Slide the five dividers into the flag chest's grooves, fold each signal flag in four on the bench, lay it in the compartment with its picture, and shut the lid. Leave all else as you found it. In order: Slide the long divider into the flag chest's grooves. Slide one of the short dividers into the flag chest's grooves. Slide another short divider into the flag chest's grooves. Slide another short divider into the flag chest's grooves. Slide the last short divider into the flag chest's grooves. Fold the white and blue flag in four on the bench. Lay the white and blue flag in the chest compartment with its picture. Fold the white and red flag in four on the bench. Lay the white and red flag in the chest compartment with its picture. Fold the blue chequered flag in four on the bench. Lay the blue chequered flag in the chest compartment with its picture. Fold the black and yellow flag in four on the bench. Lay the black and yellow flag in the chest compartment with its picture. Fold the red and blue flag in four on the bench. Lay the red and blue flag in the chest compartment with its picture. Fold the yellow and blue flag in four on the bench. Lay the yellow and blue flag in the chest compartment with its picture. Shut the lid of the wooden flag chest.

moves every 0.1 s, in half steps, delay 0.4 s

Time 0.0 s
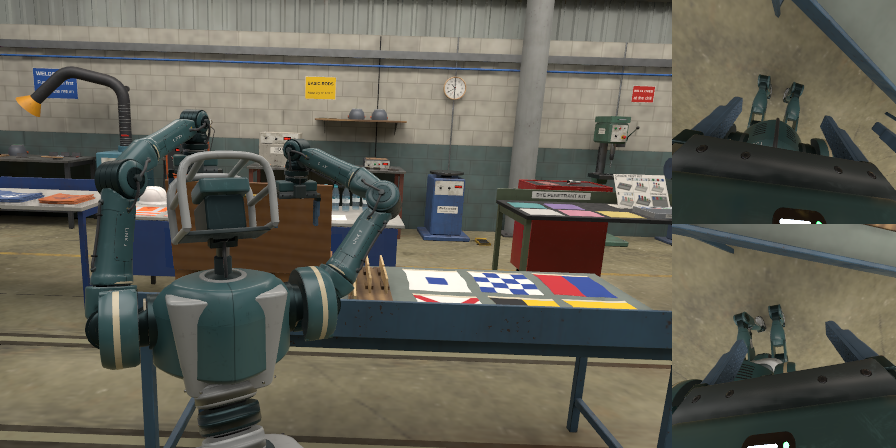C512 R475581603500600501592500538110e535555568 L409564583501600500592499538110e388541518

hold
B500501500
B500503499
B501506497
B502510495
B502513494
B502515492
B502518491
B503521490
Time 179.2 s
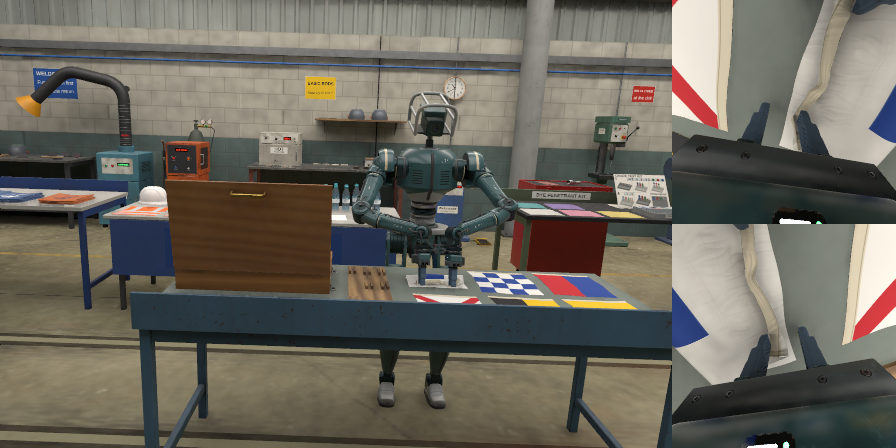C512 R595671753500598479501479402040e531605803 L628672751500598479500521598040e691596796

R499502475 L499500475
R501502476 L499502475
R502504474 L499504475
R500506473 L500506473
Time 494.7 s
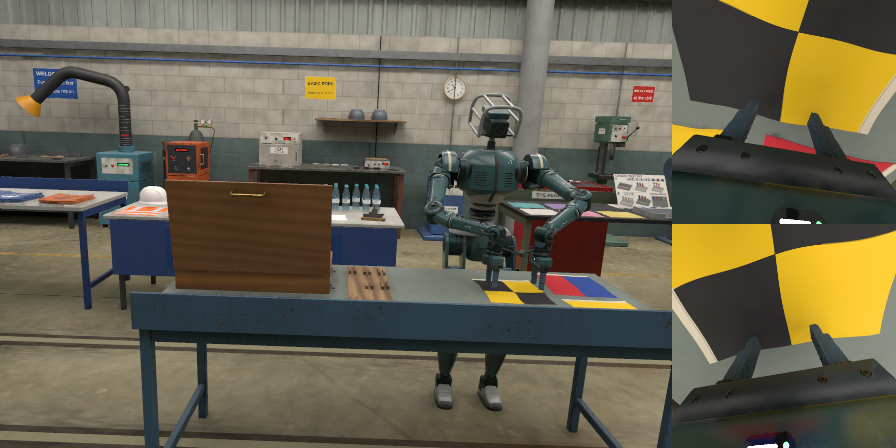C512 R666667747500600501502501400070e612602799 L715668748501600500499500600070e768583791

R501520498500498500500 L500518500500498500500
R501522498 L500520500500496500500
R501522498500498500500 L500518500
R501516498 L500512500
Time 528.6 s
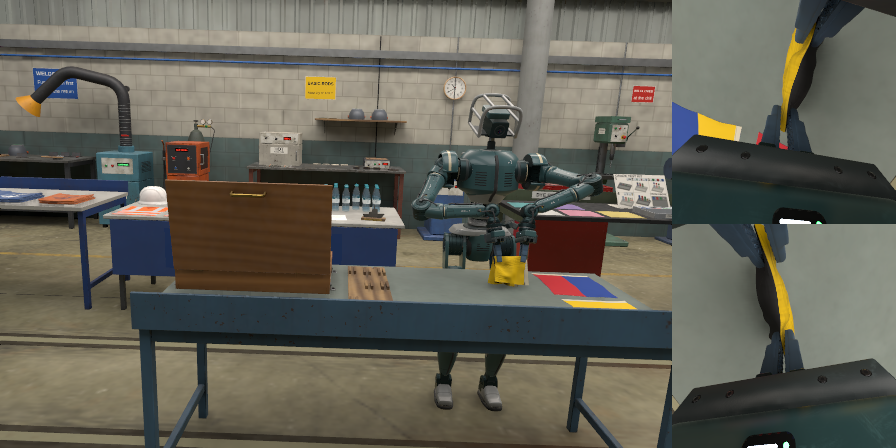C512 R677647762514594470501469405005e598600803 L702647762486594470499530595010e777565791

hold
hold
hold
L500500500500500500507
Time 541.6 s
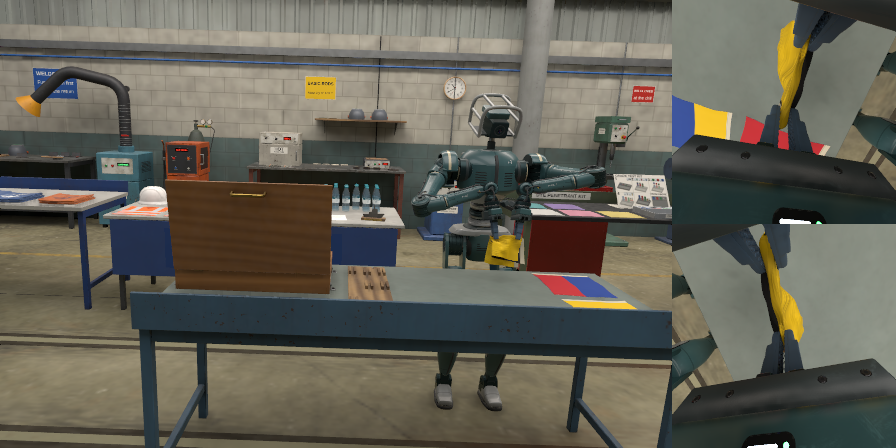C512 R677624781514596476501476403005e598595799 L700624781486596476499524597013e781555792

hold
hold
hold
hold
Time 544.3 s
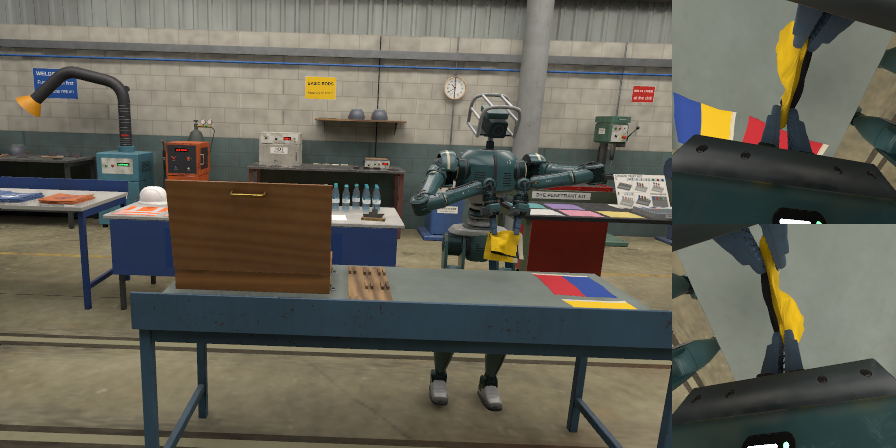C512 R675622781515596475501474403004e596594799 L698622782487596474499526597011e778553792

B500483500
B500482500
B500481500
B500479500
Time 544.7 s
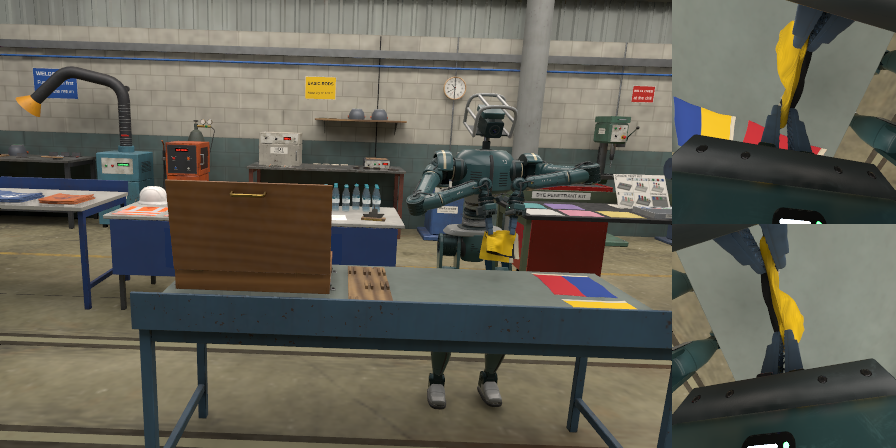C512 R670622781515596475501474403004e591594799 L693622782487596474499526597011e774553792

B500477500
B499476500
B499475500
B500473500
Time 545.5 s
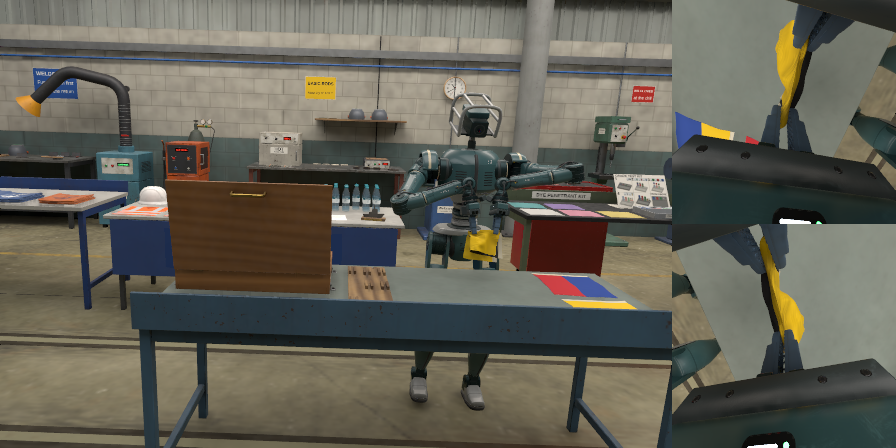C512 R652622781515596475501474403004e573594799 L675622782487596474499526597011e755553793

B500468500
B500466500
B500465500
B500464500
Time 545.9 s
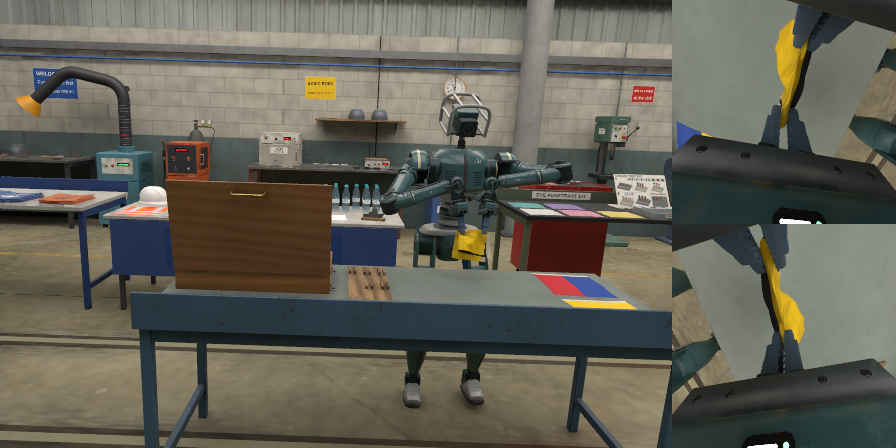C512 R639622781515596475501474403004e561594799 L662622782487596474499526597011e743553792

B500464500
B499463500
B499462500
B500462500
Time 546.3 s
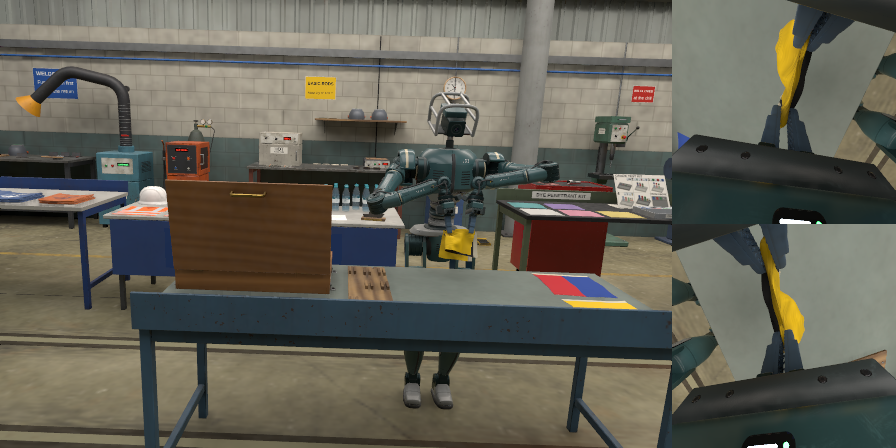C512 R625622781515596475501474403004e546594799 L648622782487596474499526597011e728553792

B500461500
B500461500
B500461500
B500459501
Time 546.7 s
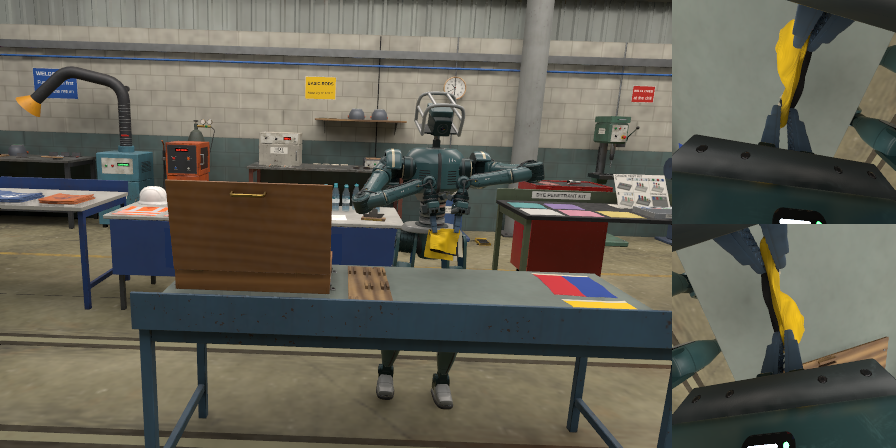C512 R609622782515596475501474403004e530594799 L631622782487596474499526597011e712553793

B500459501
B500459500
B500459499
B499459500
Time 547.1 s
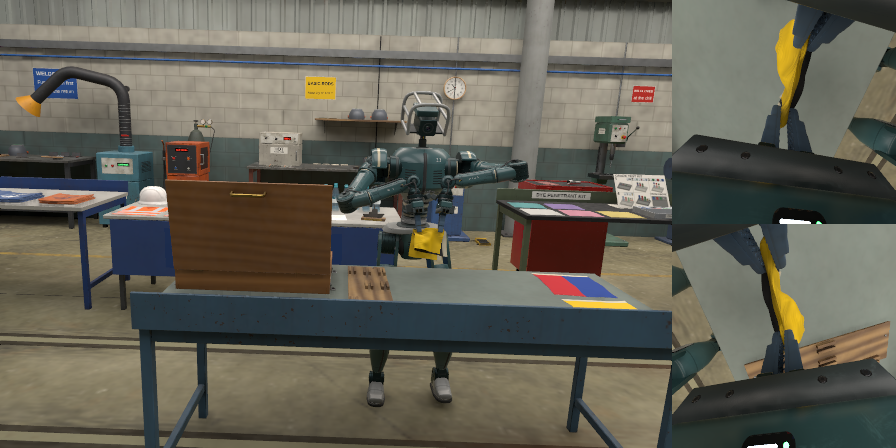C512 R592622781515596475501474403004e513594799 L614622782487596474499526597011e695553792

B499460500
B500460500
B500459500
B500459500
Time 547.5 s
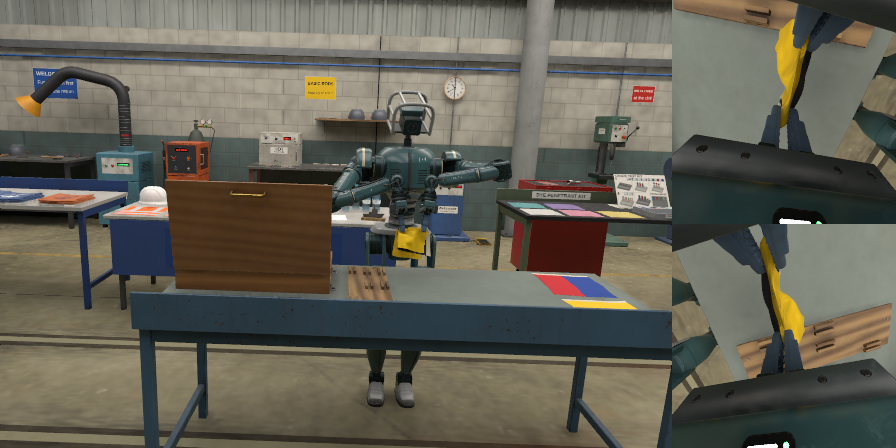C512 R574622781515596475501474403004e495594799 L596622782487596474499526597011e677553792

B500460500
B500460500
B500461500
B500460500
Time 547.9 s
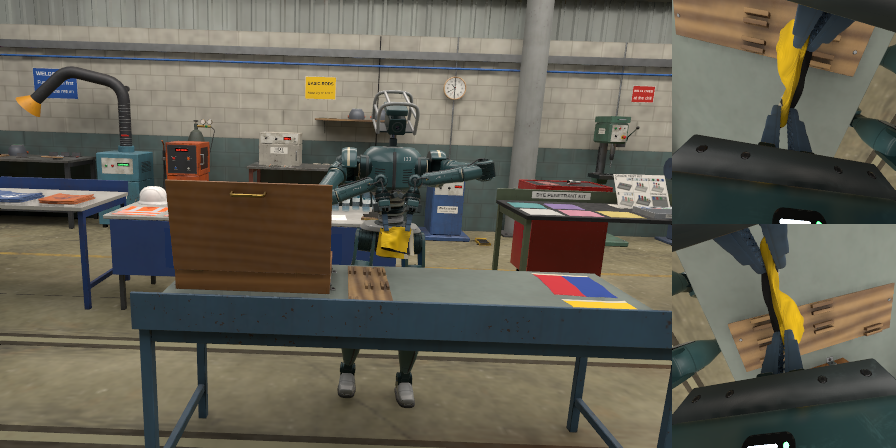C512 R554622781515596475501475403004e473594799 L576622782487596474499526597011e655553793

B500461500
B499462500
B499463500
B500463500
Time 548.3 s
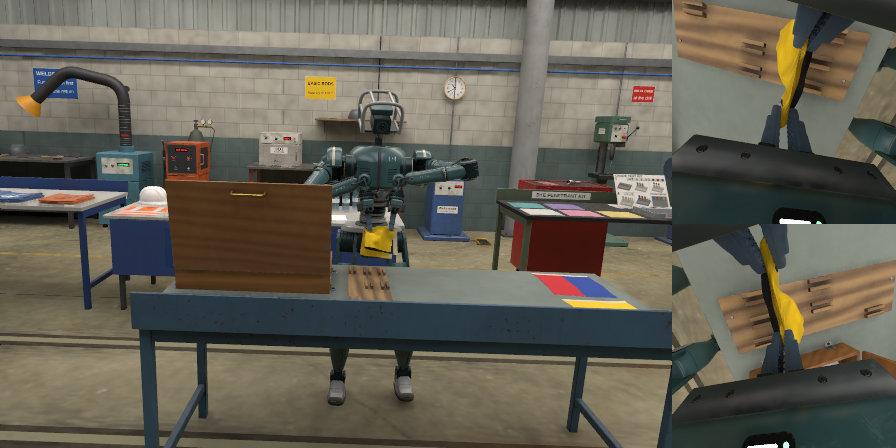C512 R538622781515596475501474403004e459594799 L561622782487596474499526597011e641553792

B500464500
B500465500
B500466500
B500467500
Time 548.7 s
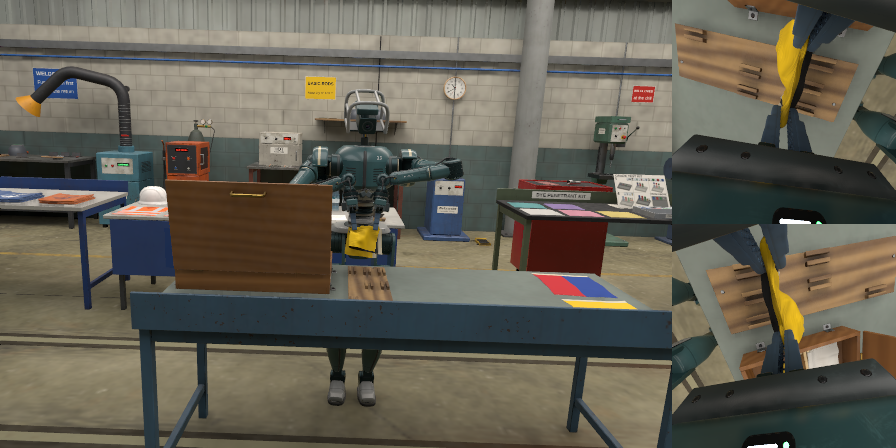C512 R520622782515596475501474403004e439594799 L542622782487596474499526597011e621553793

B500468500
B500469501
B500471501
B500473500
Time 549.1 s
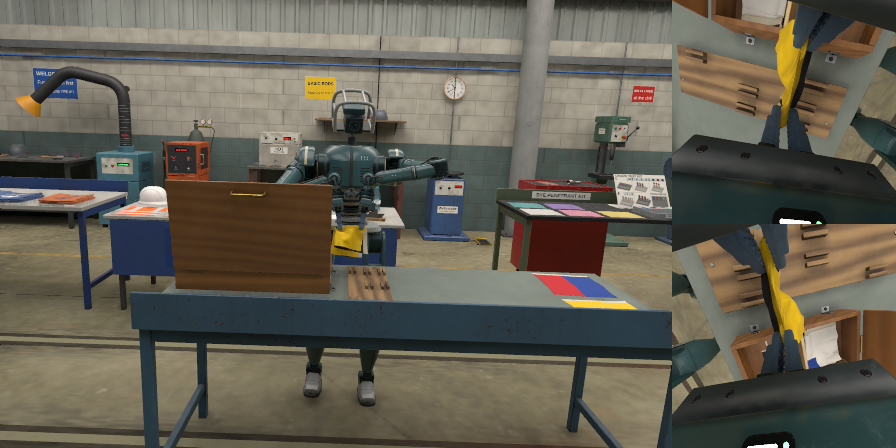C512 R504622781515596475501474403004e424594799 L527622782487596474499526597011e606553793

B500473499
B499474500
B499475500
B500477500
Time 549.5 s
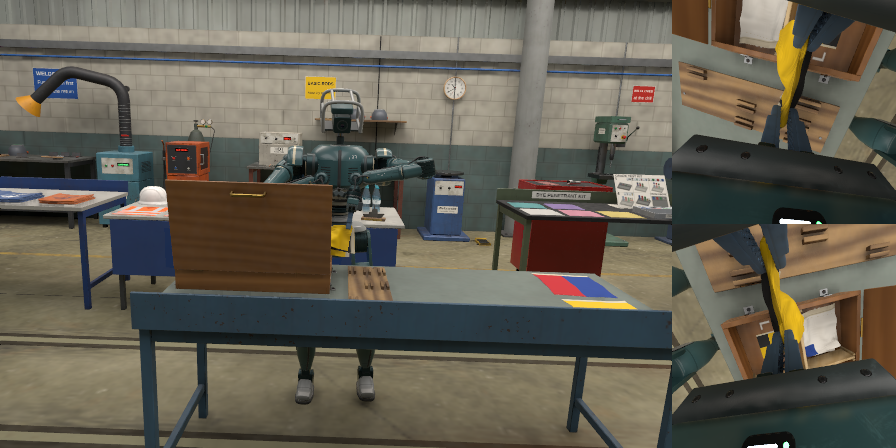C512 R493622781515596475501474403004e414594799 L515622782487596474499526597011e596553793

B500479500
B500480500
B500481500
B500483500
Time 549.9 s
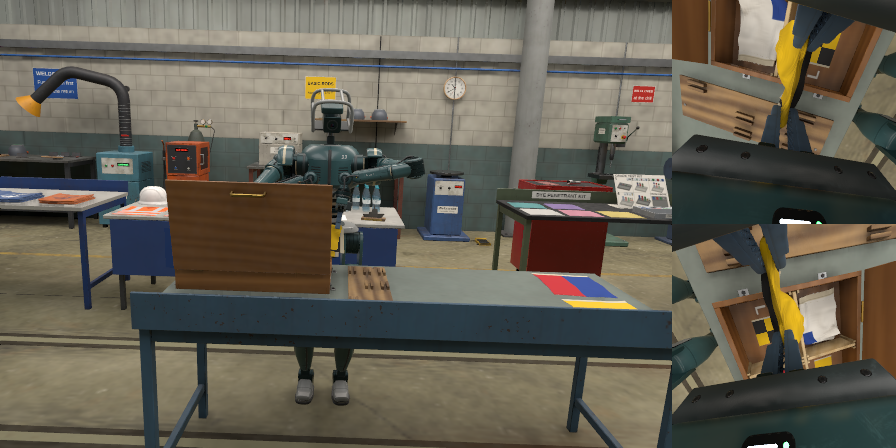C512 R480622782515596475501474403004e400594799 L503622782487596474499526597011e582553793

B500485500
B500486500
B500487500
B500489500
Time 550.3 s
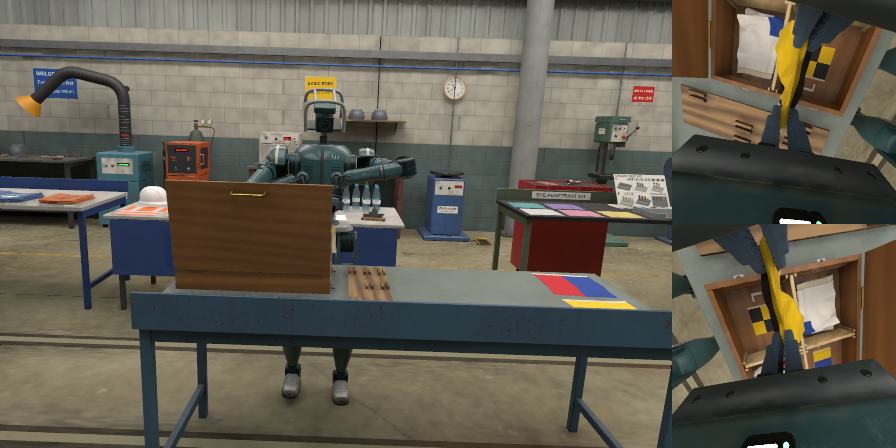C512 R472622781515596475501474403004e393594799 L495622782487596474499526597011e576553793

B500491500
B500493500
B500495500
B500496500
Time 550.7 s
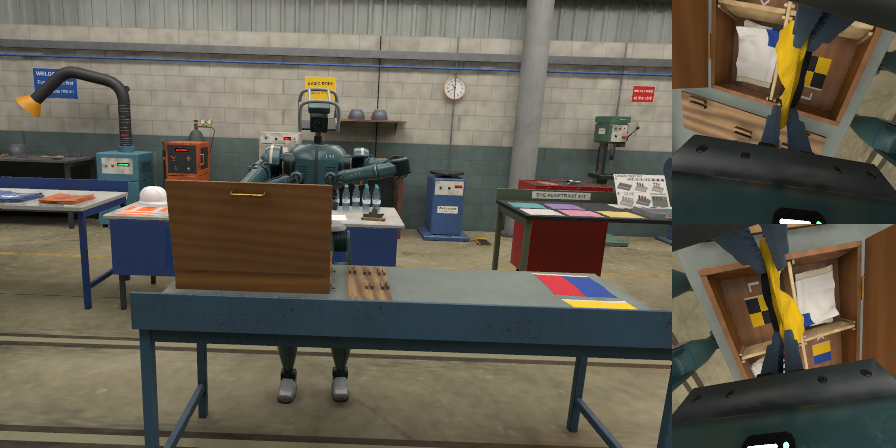C512 R466622781515596475501474403004e387594799 L489622782487596474499526597011e569553793

hold
hold
hold
hold
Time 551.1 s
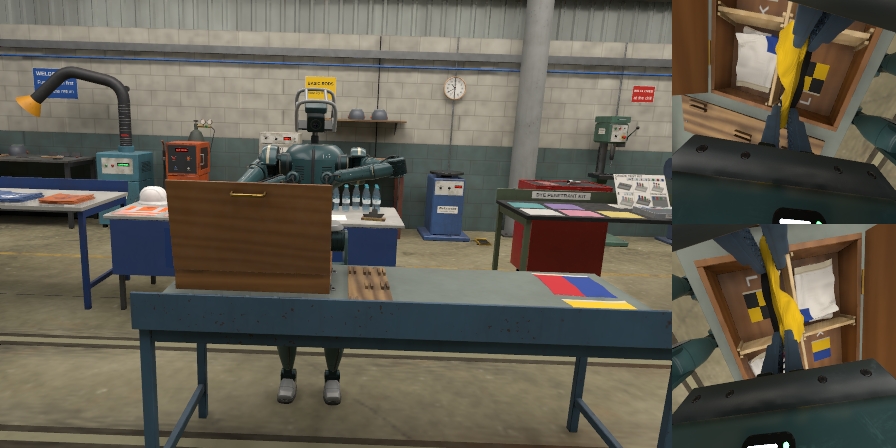C512 R463622781515596475501474403004e384594799 L485622782487596474499526597011e566553793

hold
R501508498498500499500 L499508497498500499500
R500516496496500500500 L500516496496500500500
R500526496493500501500 L500526496493500501500
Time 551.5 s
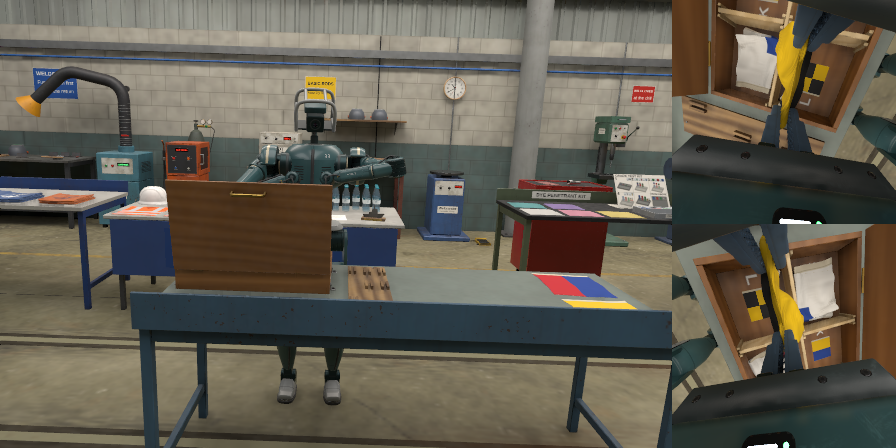C512 R462622781515596475501474403004e384594799 L485622782487596474499526597011e566553793

R501534494488500501500 L501534494488500501500
R500542491487500500500 L501542489487500500500
R501548489485500499500 L501550489487500500500
R500552487484500501500 L500554487484500501500
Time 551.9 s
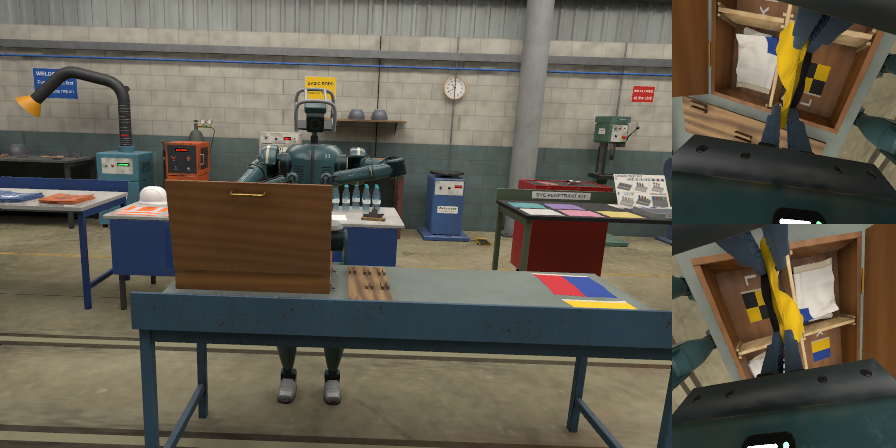C512 R462623781515595474501473404004e383595800 L485623781487595473499527596011e565554792

R501552485484500501500 L499552484484500501500
R500552482485500499500 L500550482484500501500
R500552482485500499500 L500550482487500500500e487532498
R501552494 L499550493491500500500e489532499
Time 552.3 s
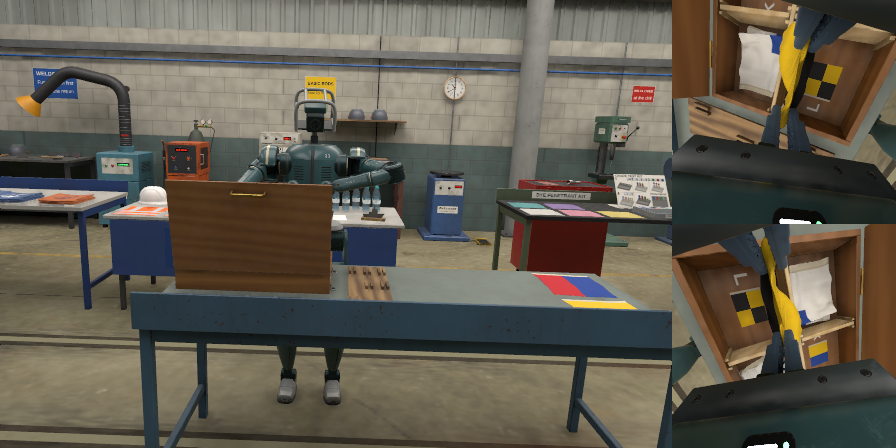C512 R463632779514592465501464407004e382598803 L485633779487593464499536593011e564560792

R500550509496500500500 L499550506496500500500e490536502
R500544522500502500500 L502548523500500500500e492534503
R500542536504502500500 L502542537504500500500
R501540543507500499500 L500538542508500502500
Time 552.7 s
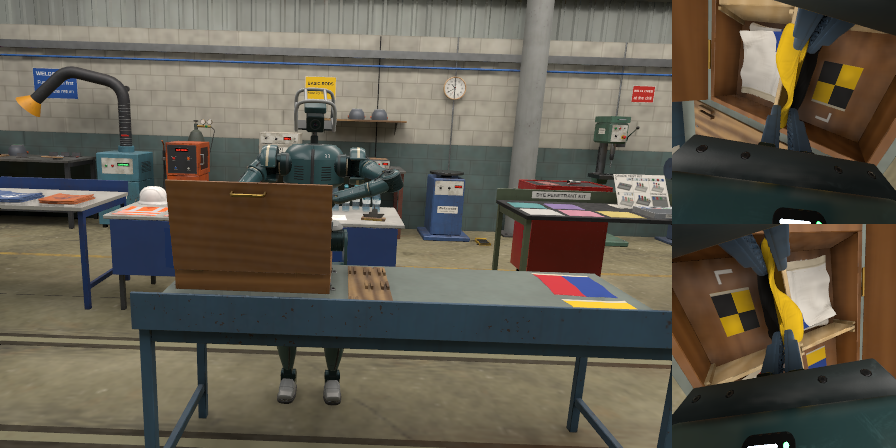C512 R463645775514587453502453412004e380604808 L485645775487587453499547588011e561570791

R500538545510500498500 L500540545511500501500
R500538545516500499500 L500540545516500499500
R499538544520500501500 L500538545521500499500
R499532538520500501500 L501532538520500501500
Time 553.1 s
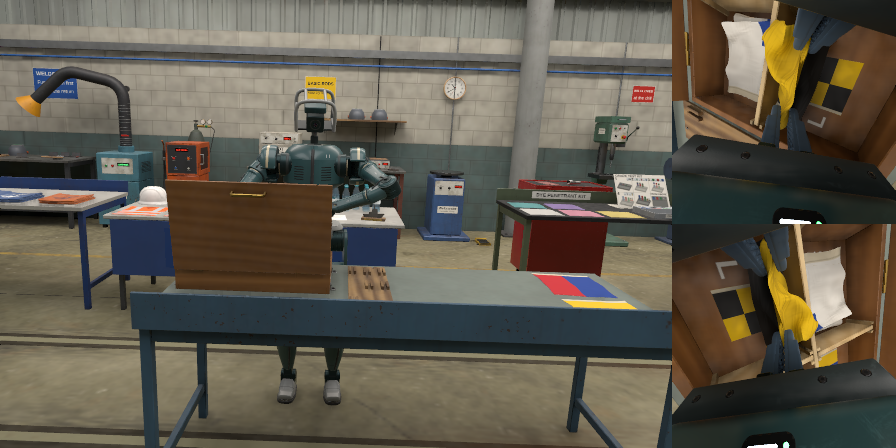C512 R463654779514588454501453412004e380607811 L485654780487587453499547588011e560576792

R500526531518500500500 L500526531518500500500
R501520525513500500500 L500520522513500500500
R500514518509500500500 L501514516509500500500
R500508509507500499500 L502508510
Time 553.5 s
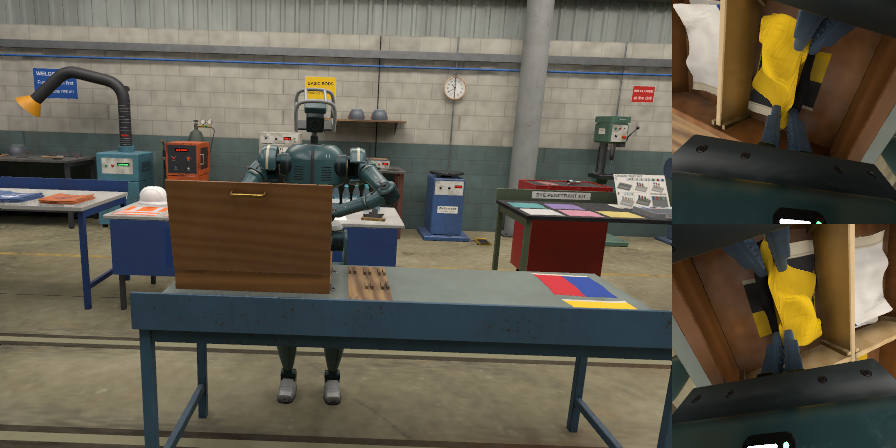C512 R462663789514592464501463407004e380611815 L485663790486592464499537593011e559582793

L501502503503500499500
hold
hold
hold
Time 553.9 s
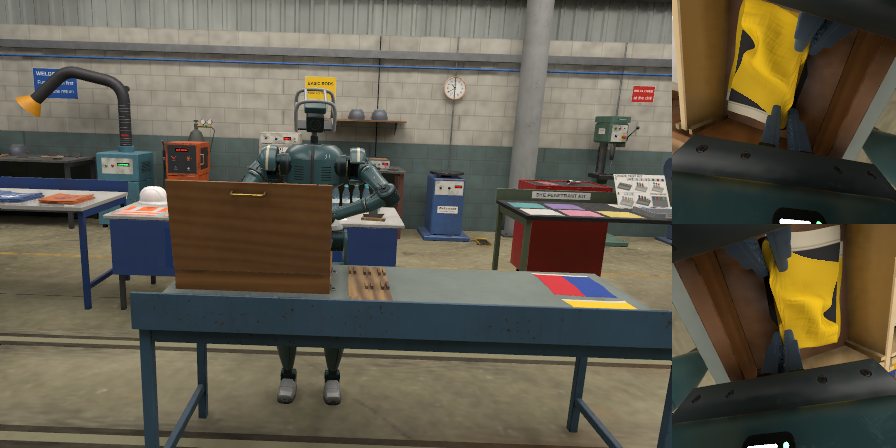C512 R463667795514595473501473404004e380612816 L485667795486595473499527596011e559584794

R499500502500500500524 L500500500500500500517
hold
L500498500
R498498499 L500496500
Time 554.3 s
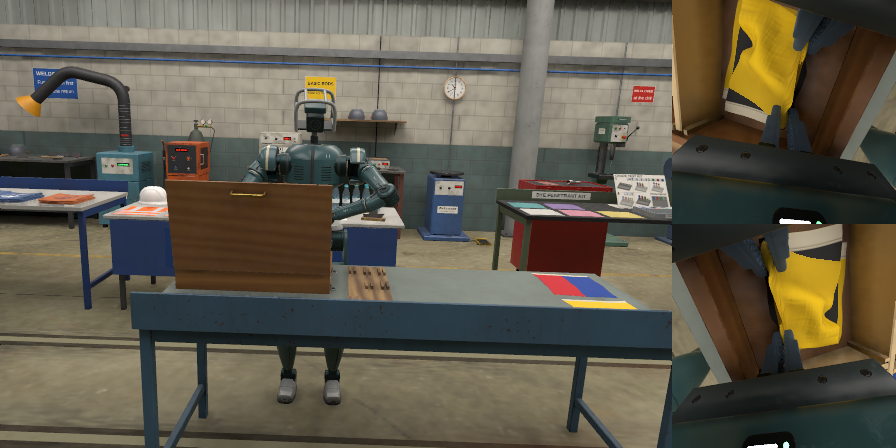C512 R463667795515596474501474403004e380612816 L485668795486596475499526597011e559584794

hold
hold
hold
hold
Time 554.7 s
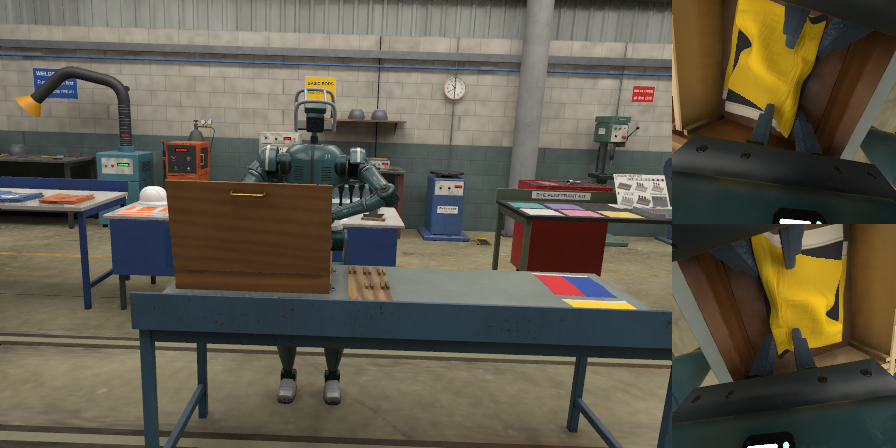C512 R462667795515596474501474403028e380612816 L485667795486596475499526597028e559584794

hold
R500490500 L502490501e499490497
R499478502 L501478503e500484496
R498464504 L501466503e503478495
R498454504 L501456503
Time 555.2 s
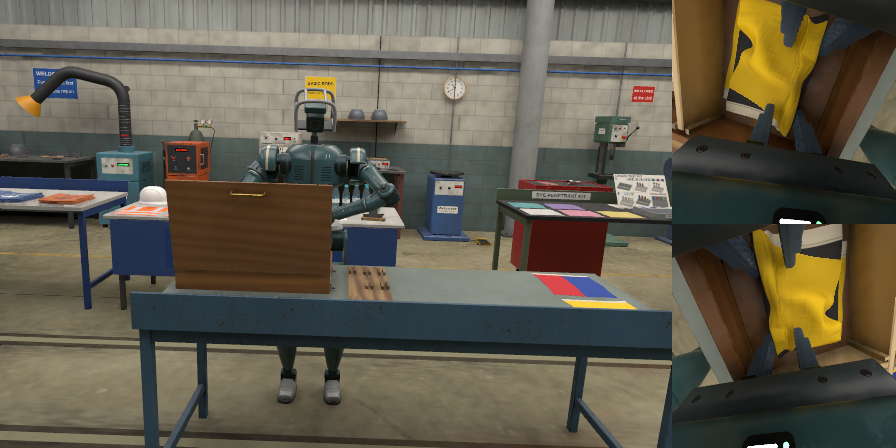C512 R462667795515596474501474403028e380612816 L485667795486596475499526597028e559584794

R499444502501500503500 L505444503
R497438496503500504500 L512438499501500498500
R497442483509500504500 L525444485506498496500
R496456471513500506500 L538456472512498493500
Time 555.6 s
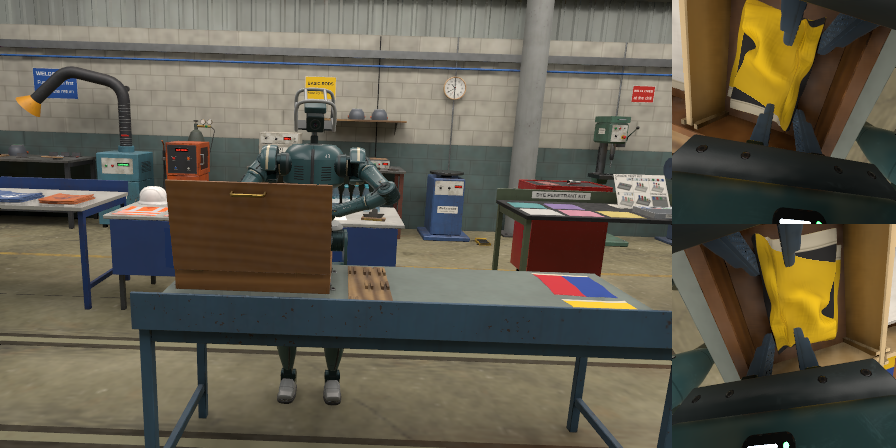C512 R462663796515596474501474403028e379611815 L485663796486596474499526597028e560581793

R496468462515500510500 L546466460515498492500
R495476460517502511500 L551474456518498491500
R496478458518502509500e520474468 L552478457518500491500
R496480458516502508500 L550480457516500490500
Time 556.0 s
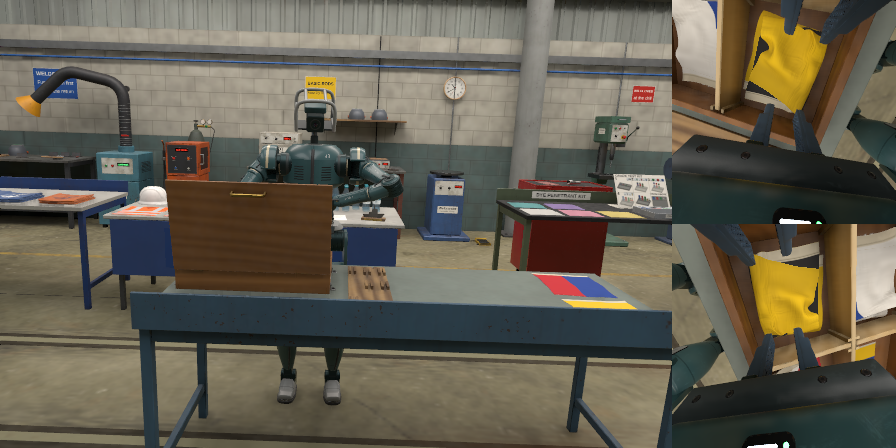C512 R461649793512597479501478402028e381606809 L489649794488597477499523597028e566569793

R496484462514500507500 L545484462515500492500
R497486470513500506500 L537486469512500493500
R497490479508500506500 L528490478510500494500
R499492484505500504500e509494491 L520492483506500496500e502486501
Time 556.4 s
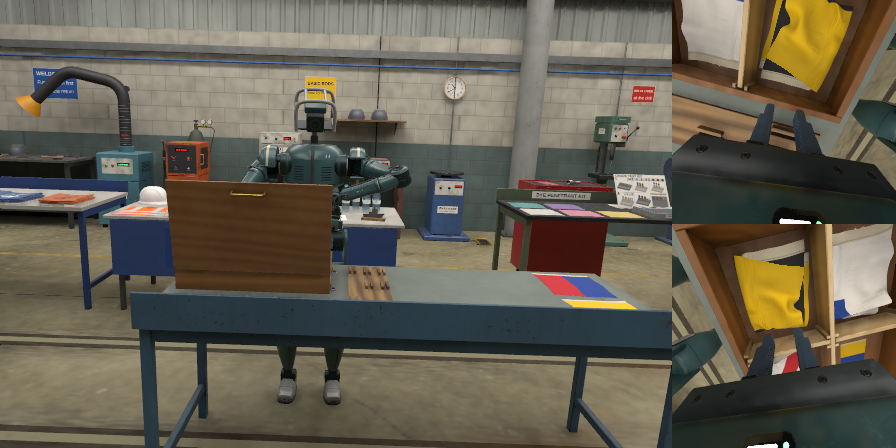C512 R461644786506599489501489401028e385602804 L499644786494599489499511599028e572563796

R500496491504500502500e505494494
L504500497501498498500
hold
hold
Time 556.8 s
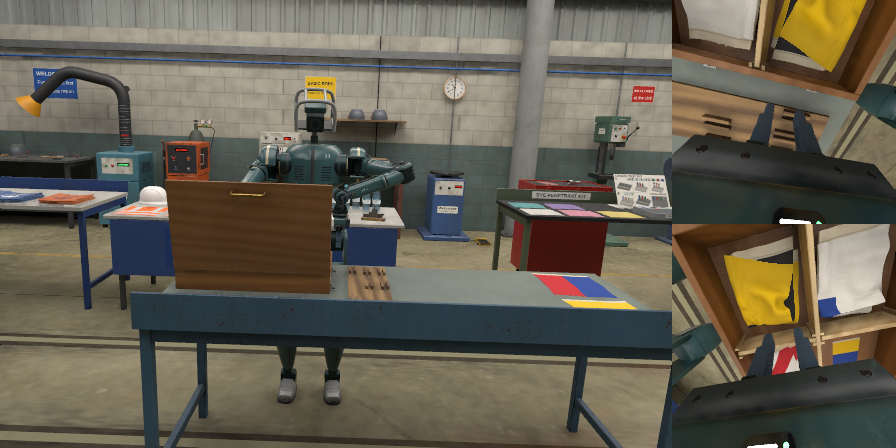C512 R460641779500600498501498400028e389599799 L507641780499600499499501600028e576559799

hold
hold
B500501500
B500503500
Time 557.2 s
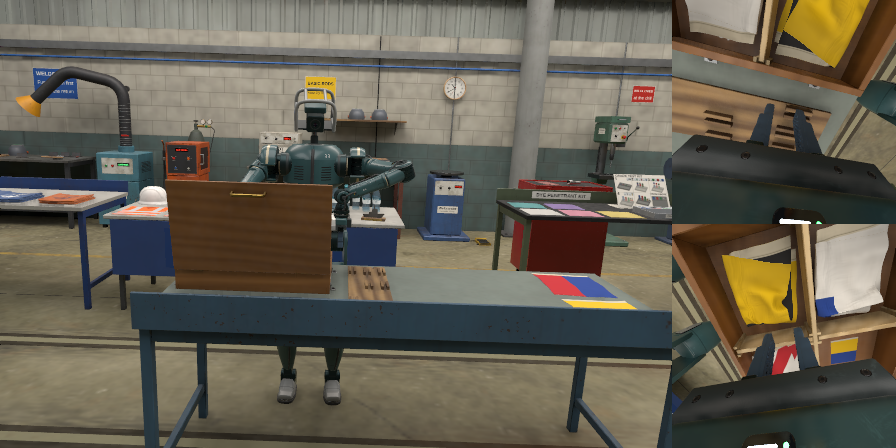C512 R460640778500600500501500400028e389598799 L509641779500600500498500600028e576558799

B500504500
B500505500
B500507500
B500509500
B500510500
B500511500
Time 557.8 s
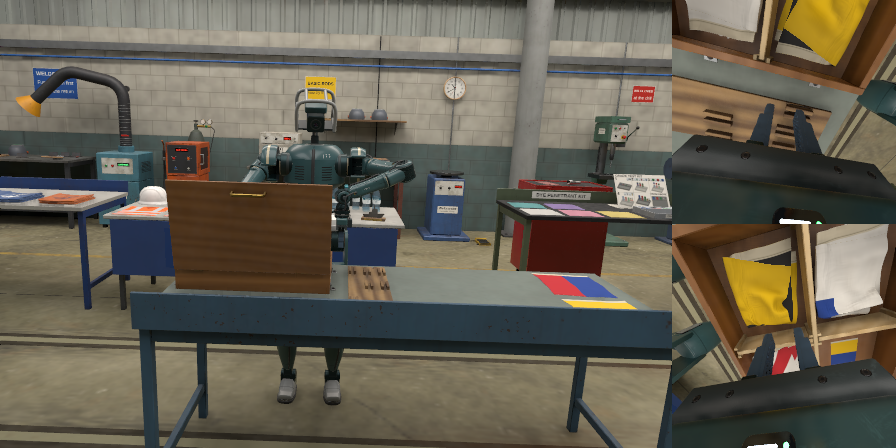C512 R462640778500600500501500400028e391598799 L510641779500600500499500600028e577558799

B500512500
B500513500
B500515500
B500516500
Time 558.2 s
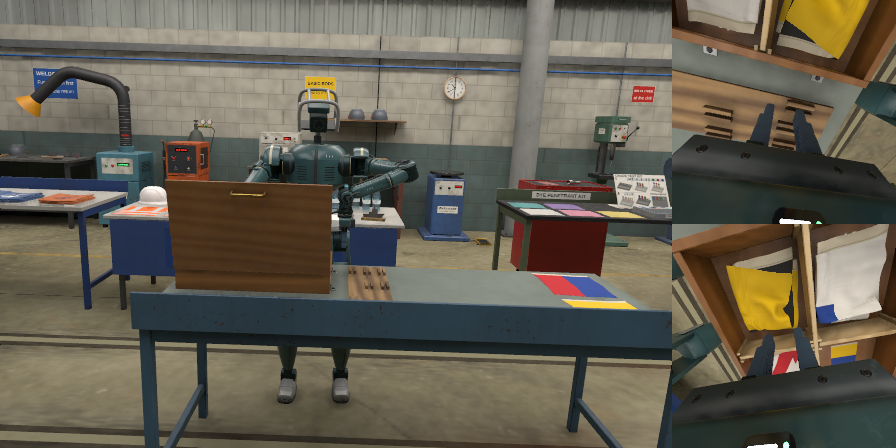C512 R466640778500600500501500400028e395598799 L514641779500600500499500600028e581558799

B500517500
B500518500
B500520500
B500521500
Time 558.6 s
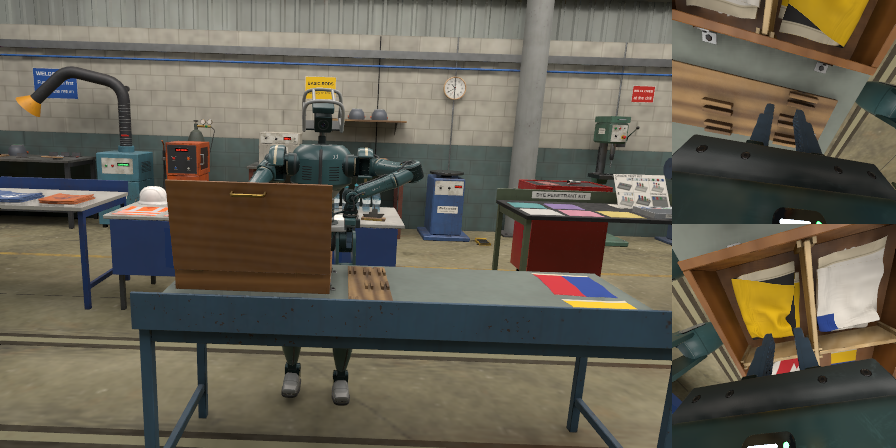C512 R471640778500600500501500400028e400598799 L519641779500600500498500600028e586558799

B500522500
B501524500
B501525500
B500525500
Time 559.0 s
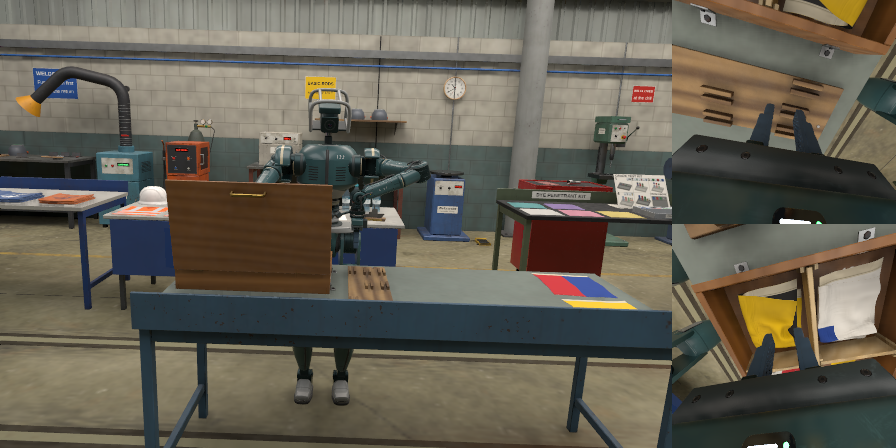C512 R479640778500600500501500400028e408598799 L527641779500600500498500600028e594558799

B500526500
B500528500
R500500500 L500500500 B500529500
B500530500
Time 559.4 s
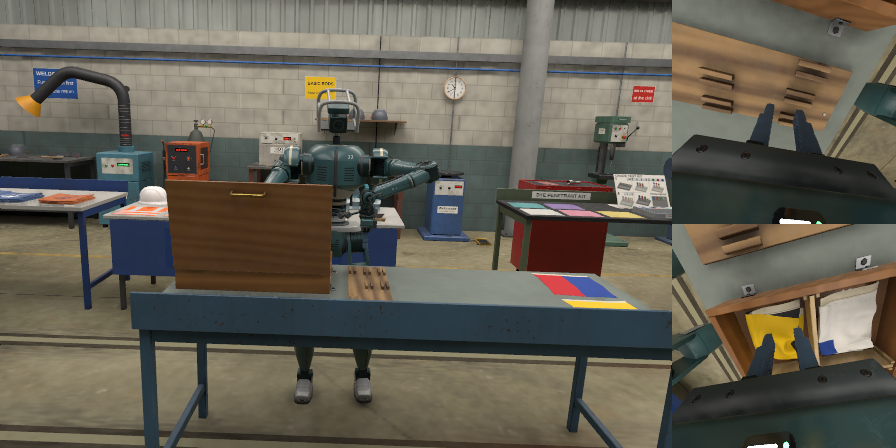C512 R489640778500600500501500400028e418598798 L537641778500600500498500600028e604558798

B500530500
B500532500
B500533500
B500534501
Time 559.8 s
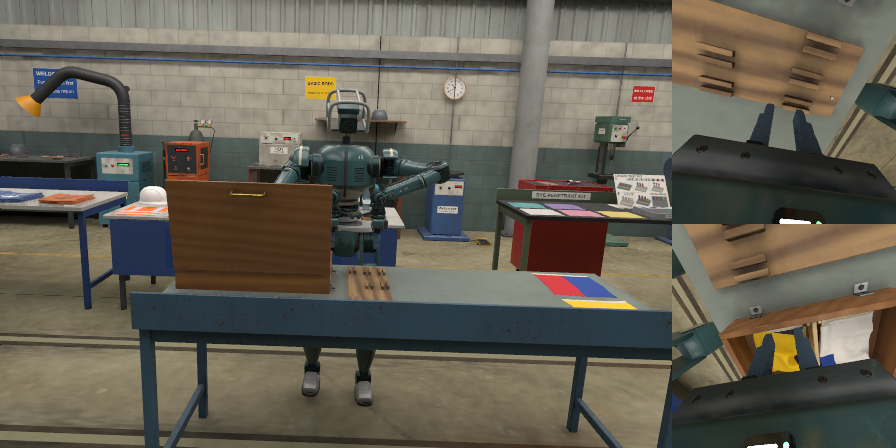C512 R503640778500600500501500400028e433598799 L551641779500600500498500600028e620558799

B500534501
B500535500
B500536500
B501536500
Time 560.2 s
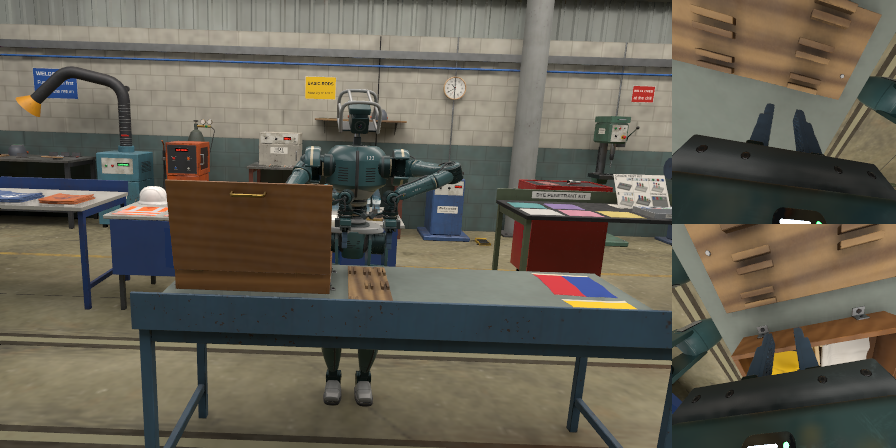C512 R515640778500600500501500400028e444598799 L563641779500600500498500600028e630558799

B501537500
B500538500
B500538500
B500539500
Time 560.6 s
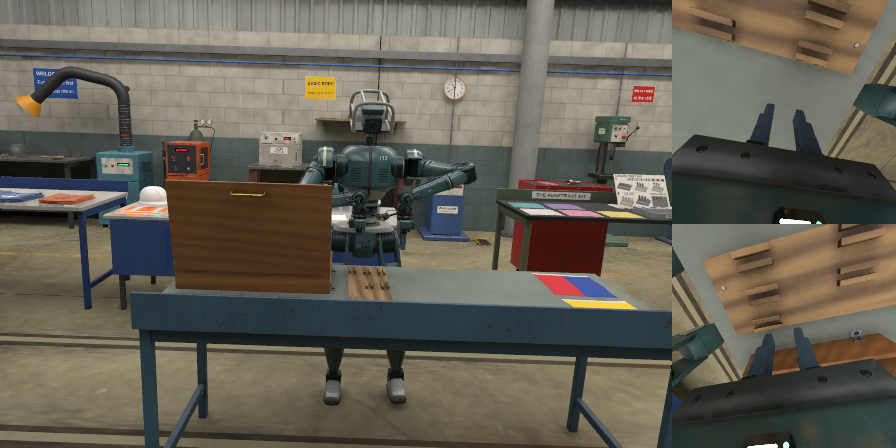C512 R530640778500600500502500400028e459598799 L579641779500600500498500600028e646558799

B500539500
B500539500
B500540500
B500541500
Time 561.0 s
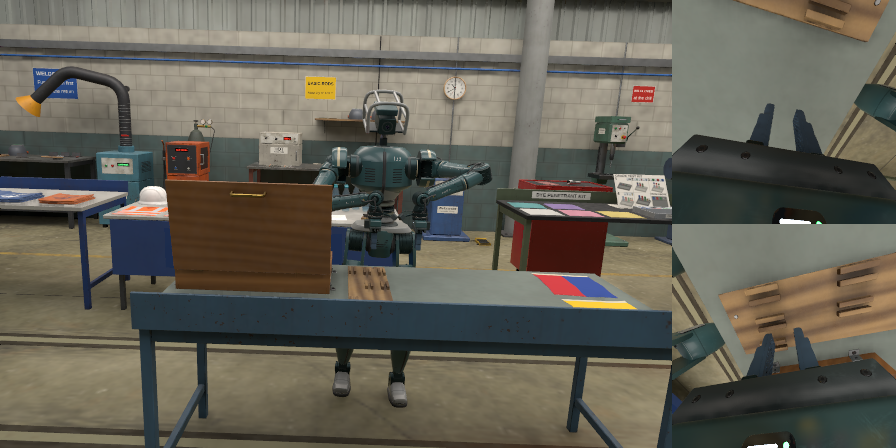C512 R549640778500600500502500400028e480598799 L597641779500600500498500600028e666558799

B500540500
B501541500
B501541500
B500542500
